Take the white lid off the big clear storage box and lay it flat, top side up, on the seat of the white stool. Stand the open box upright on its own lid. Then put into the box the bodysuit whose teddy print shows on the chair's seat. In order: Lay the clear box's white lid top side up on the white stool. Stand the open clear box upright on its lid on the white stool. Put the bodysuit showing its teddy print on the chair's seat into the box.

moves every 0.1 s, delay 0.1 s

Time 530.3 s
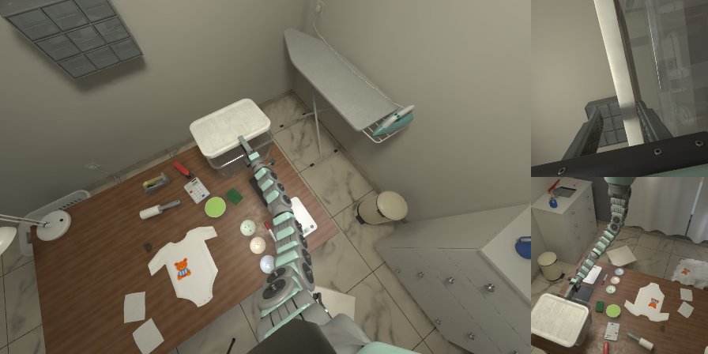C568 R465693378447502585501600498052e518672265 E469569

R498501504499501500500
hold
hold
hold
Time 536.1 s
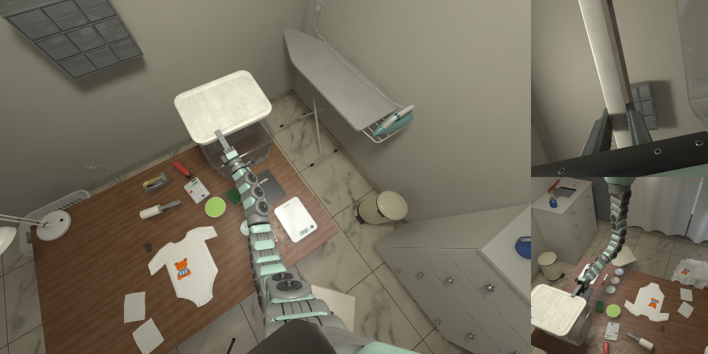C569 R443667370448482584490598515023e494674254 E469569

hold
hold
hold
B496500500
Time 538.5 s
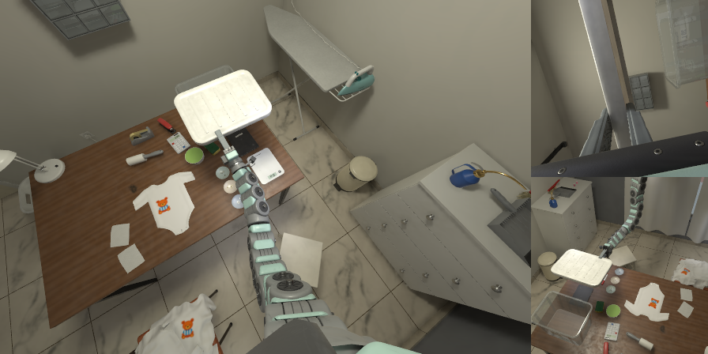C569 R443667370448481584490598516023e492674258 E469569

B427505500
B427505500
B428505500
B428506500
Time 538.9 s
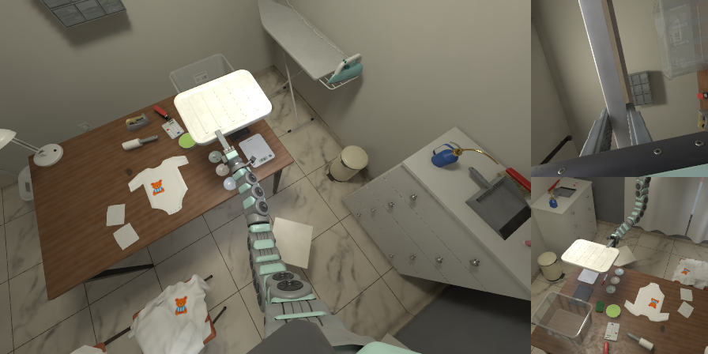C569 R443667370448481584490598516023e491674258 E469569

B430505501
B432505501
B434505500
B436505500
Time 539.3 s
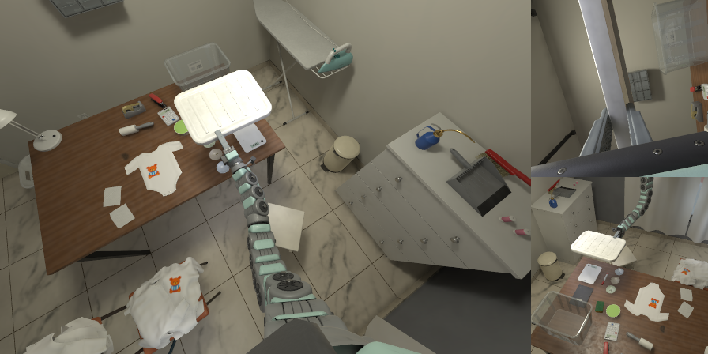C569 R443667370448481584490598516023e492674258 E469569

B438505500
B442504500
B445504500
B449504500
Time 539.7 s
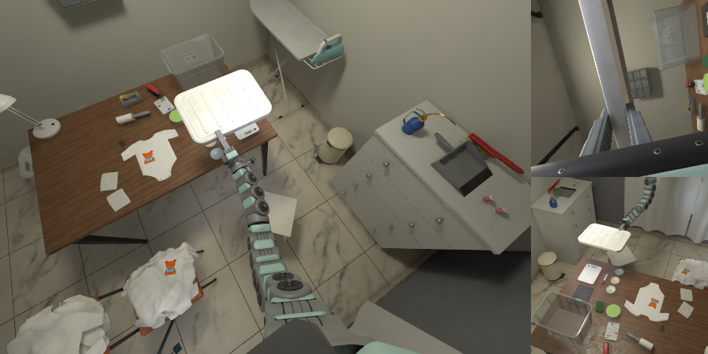C569 R443667370448481584490598516023e492674257 E469569

B453504500
B457503500
B461503500
B465502500
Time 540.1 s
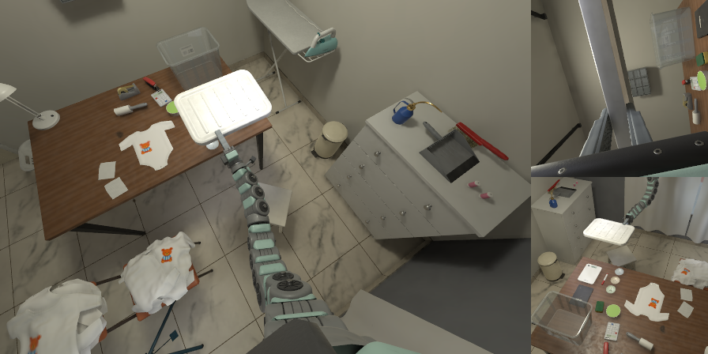C569 R443667370448481584490598516023e492674257 E469569

B470502500
B475502500
B481502500
B486501500
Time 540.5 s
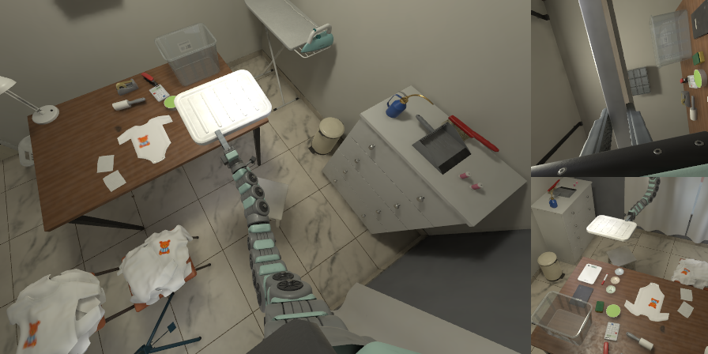C569 R443667370448481584490598516023e493674256 E469569

B491501500
hold
hold
hold
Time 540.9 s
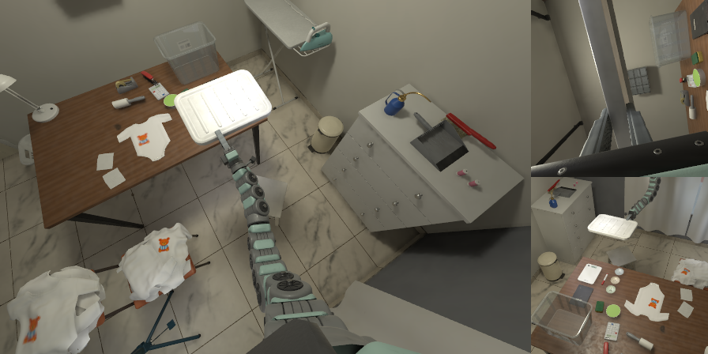C569 R443667370449481584490598516023e493674255 E469569

hold
R502501497
R505503493
R510507487502501500500
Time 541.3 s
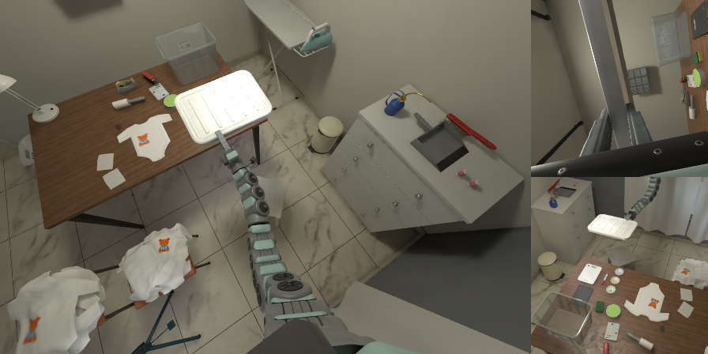C568 R444667369448481584490598516023e494674254 E469569

R514509483
R518513476501501499500
R523515471501502499500
R525517468502502500500
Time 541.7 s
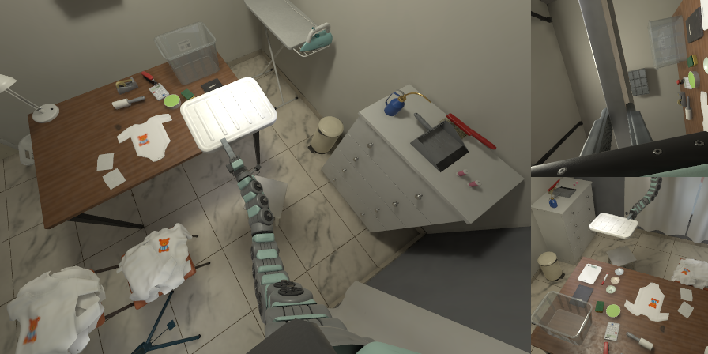C568 R450672361450481584492598517023e497677246 E469569

R526519467501502501500
R527519465501502500500
R527518464
R527518465501502500500
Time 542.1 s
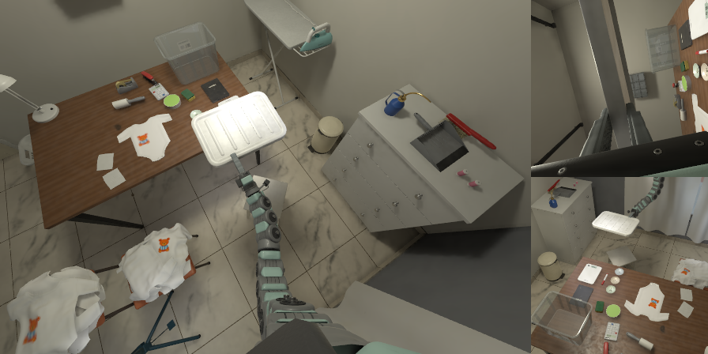C569 R461680346452481586492598517023e501680231 E469569

R527516466
R526516464502502501500e505503466
R528516465e505502467
R527515464501502500500e506501467
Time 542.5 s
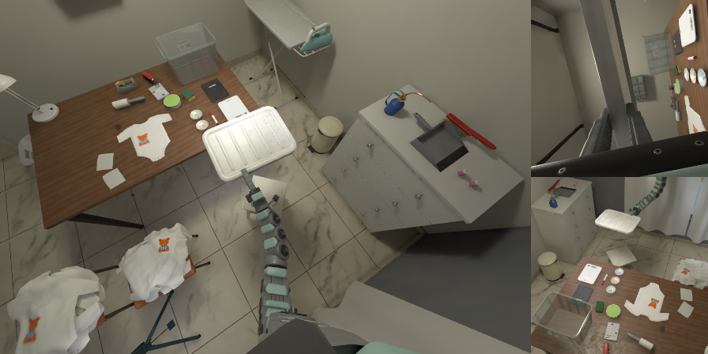C569 R473687331454481587492598518023e506682217 E469569

R528515464501502500500e507500468
R526513465502502500500e506500472
R525514468502502500500e506500475
R521511473e506499480
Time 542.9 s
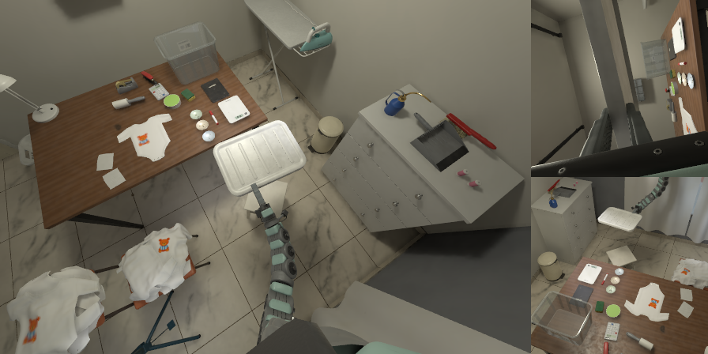C569 R484694316456481588493598518023e509682203 E469569

R517508479e505499485
R512505486502501500500
R508504491
R505502496501501500500
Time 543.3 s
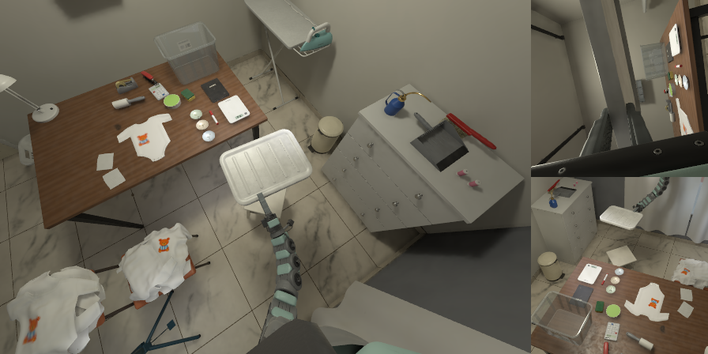C569 R490697307457481588493598518023e511682196 E469569

hold
hold
hold
hold
hold
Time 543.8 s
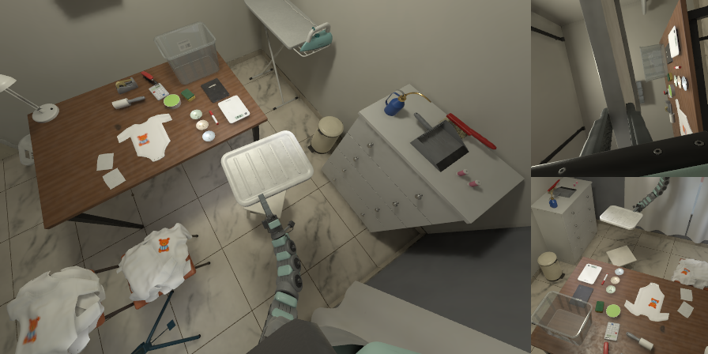C569 R491697306458481589493598518023e512682195 E469569

R500501501
R500506501e500507500
R500512500e500513499
R500516499e499518499
R499520500e499521501
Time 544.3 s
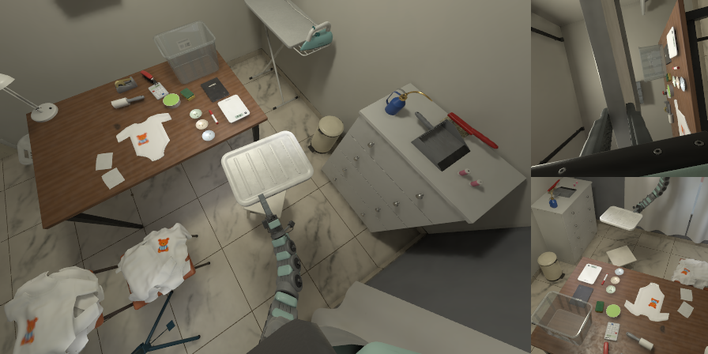C569 R491698306458481589493598517023e512682195 E469569

R500525501e499523503
R500526501e499523503
R500524501e500523502
R500521500e500522500
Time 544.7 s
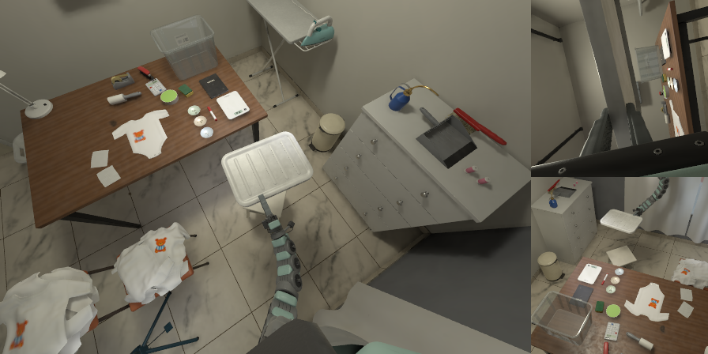C568 R491699306458481589493598517023e512682196 E469569

R500520500e499522500
R500520501e499522500
R500520501e499522500
R500521500e500522500
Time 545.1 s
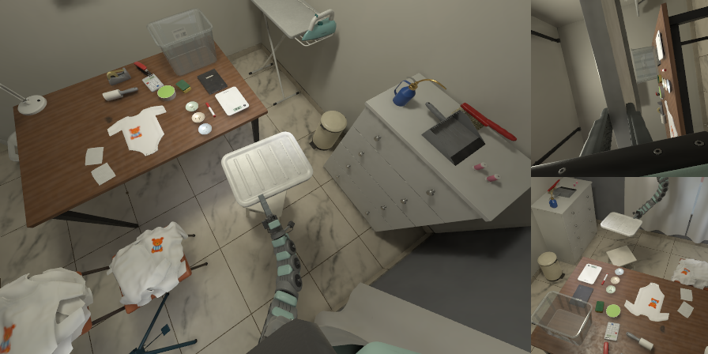C569 R491699306458481589493598517023e512682196 E469569

R500522500e500522501
R500522501e499522501
R500521501e499522501
R500521500e499522500
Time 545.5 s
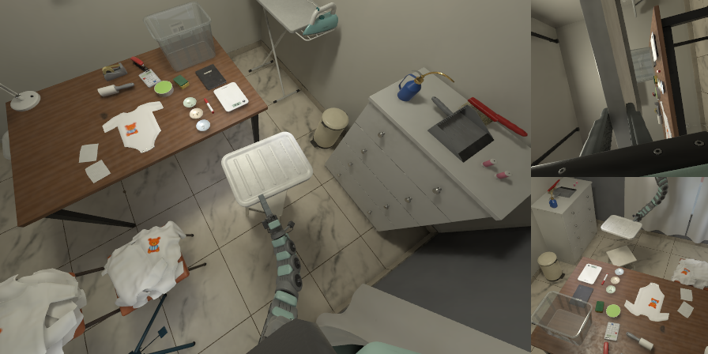C568 R491699306458481589493598517023e512682196 E469569

R500521500e499522500
R500521500e499522500
R499521501e500522501
R500521501e500522501
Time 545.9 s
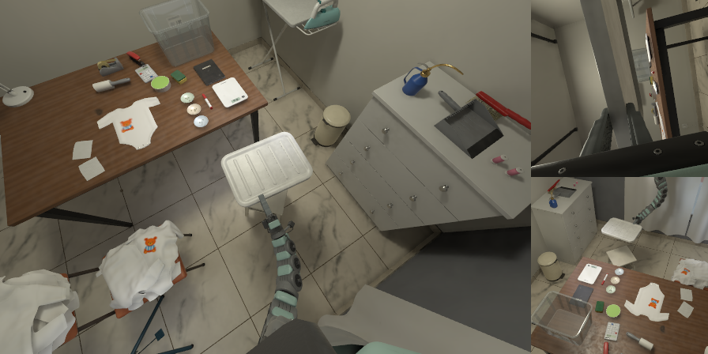C569 R491699306458481589493598518023e512682196 E469569

R500520500e499522500
R500521500e499522500
R500521500e499521499
R500516501e499521499
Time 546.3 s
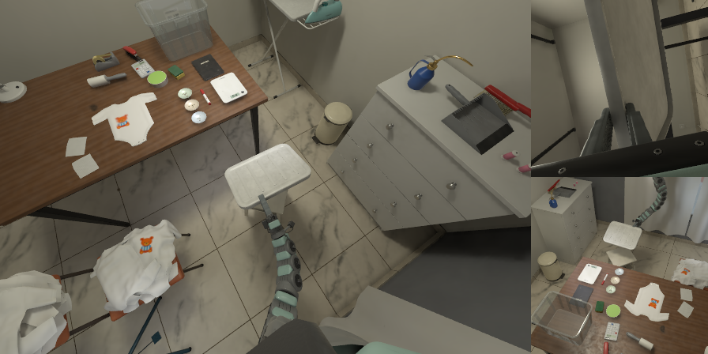C569 R491699306458482589493598517022e512682196 E469569

R500511501e500515498
R500506500e500508499
Re499502501
hold
